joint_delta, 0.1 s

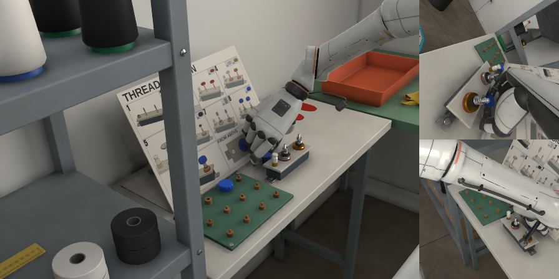R joints 18 20 105 29 74 -170, 618 -20 2, 40 4 -91, -11 99 0, 17, tips 24 39 154, 24 93 156, 9 61 96, -14 57 86, -30 57 78. Torso joints 304. Base. Camera -41 831 656, 62 -62 -48, -72 -69 -5

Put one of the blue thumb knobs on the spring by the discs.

R500500500500500500485t500503499i500497499m500500497r500501497l500501498 B500500500
